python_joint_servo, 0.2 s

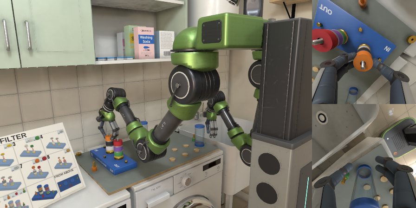R joints 7 0 137 -14 -99 -165, 444 -295 85, 1 0 -100, -87 49 -1, 52, tips 0 -35 145, 12 34 147, -12 34 146. L joints 0 34 96 -16 -94 -160, 672 248 133, -1 -2 -100, 90 44 -2, 34, tips 0 25 145, 12 -25 146, -12 -26 147. Torso joints 566. Base. Camera -416 737 546, 79 -58 -21, -60 -80 -3
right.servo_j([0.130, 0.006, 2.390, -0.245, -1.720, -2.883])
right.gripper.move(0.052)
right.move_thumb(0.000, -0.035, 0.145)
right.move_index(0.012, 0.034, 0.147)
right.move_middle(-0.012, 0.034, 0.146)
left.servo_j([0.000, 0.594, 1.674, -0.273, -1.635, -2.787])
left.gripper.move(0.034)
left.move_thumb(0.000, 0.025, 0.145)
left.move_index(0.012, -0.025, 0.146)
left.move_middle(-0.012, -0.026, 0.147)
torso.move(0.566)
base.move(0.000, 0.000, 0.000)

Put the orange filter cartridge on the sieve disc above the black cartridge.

right.gripper.move(0.053)
right.move_index(0.012, 0.035, 0.147)
right.move_middle(-0.012, 0.035, 0.146)
left.servo_j([0.001, 0.602, 1.677, -0.272, -1.645, -2.790])
left.gripper.move(0.036)
left.move_thumb(0.000, 0.027, 0.145)
left.move_index(0.012, -0.027, 0.146)
left.move_middle(-0.012, -0.028, 0.147)
